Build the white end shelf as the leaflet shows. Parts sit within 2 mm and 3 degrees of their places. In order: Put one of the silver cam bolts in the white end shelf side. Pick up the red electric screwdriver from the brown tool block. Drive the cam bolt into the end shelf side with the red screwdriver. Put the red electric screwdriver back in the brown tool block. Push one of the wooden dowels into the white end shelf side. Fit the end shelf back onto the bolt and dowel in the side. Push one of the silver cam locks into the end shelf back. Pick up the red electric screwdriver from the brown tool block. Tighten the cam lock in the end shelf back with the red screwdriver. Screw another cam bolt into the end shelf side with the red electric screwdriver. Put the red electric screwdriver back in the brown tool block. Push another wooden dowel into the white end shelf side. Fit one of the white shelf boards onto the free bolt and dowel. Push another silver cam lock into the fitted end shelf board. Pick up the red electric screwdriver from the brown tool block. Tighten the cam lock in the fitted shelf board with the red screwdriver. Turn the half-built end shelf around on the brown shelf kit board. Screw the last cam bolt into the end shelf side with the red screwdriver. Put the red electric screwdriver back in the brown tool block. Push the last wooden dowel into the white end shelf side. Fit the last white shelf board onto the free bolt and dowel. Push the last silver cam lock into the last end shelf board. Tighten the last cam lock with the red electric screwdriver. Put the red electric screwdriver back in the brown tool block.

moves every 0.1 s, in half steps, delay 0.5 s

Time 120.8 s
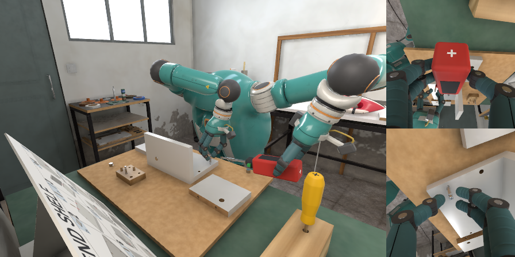C519 R512575414475597508416483448016t500483645i512516646m488516646e469507455 L553560359469591527429496429036t500526644i512474646m488474646e623511397

R411438489502476502500 L478472531483548527500
R401456487502476502500 L476472535483546527500
R395468486500474500500 L474472535481546527500e506504506
R393482486500474500500 L474472537479546527500e506506504
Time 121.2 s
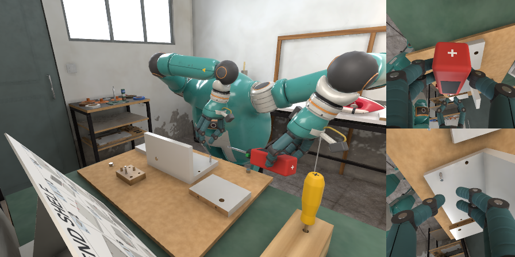C519 R507560413475597507420483442016t500483645i512516646m488516646e464498459 L550557363463589528414479454036t500527645i512474646m488474646e625510399

R393492486502474500500 L474472537481546527500
R391502486502474500500 L474470537482546529500
R391516486502474500500e445514529 L474472539480544529500
R395528486500474502500 L474470539480544529500
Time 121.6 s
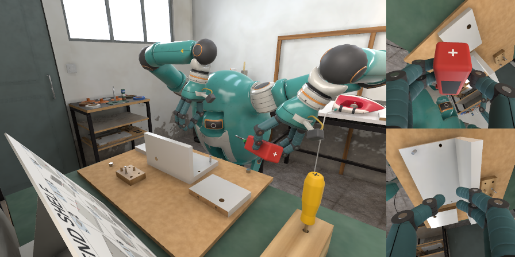C519 R484547410474597502434484427016t500483645i512516646m488516646e451496466 L544551371456584532411455495036t500527645i512474646m488474646e626510401

R399540487500476502500 L474470539478544529500
R409558489500476500500 L472472540478542529500
R419570488500476500500 L470472540478542529500
R437582491500480500500 L472472540478542529500
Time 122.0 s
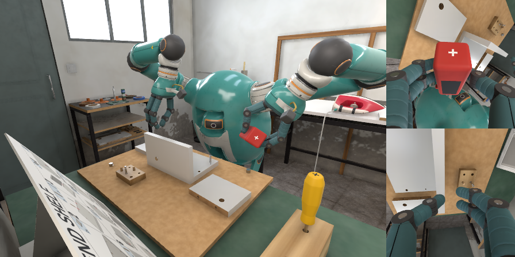C519 R464547407475597499447485416016t500483645i512516646m488516646e438498472 L539546378451580535424441527036t500527645i512474646m488474646e627510401

R454588494500484500500 L472474540478542531500
R474576497500488500500e480532505 L472476540476542531500
R490556501500492500500e490520503 L472476540476540531500e496500494
R498528500e494512500 L474476539476540533500e494500492
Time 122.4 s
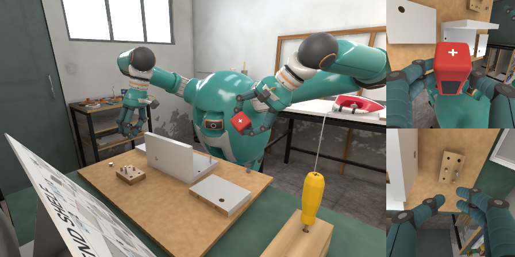C519 R443557405475597494463485408016t500483645i512516646m488516646e428506477 L533540387446575538451435558036t500527645i512474646m488474646e627510401

R500508500 L474478537476540533500
L474482537476538533500
L474484535474536533500t500469487i500523492m500526489
L476486535474538533500
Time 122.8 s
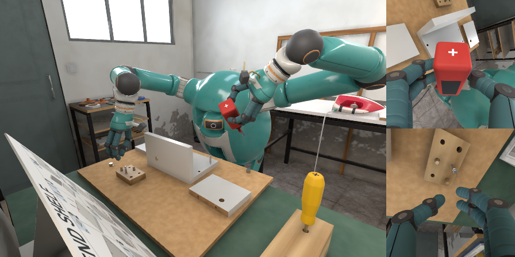C519 R434575404476597492474486404016t500483645i512516646m488516646e423514478 L525534396442569543492442581036t500527645i512474646m488474646e626511400

L476492531474538533500
L479498527474534533500
L483506523476532533500
L489510515481526527500
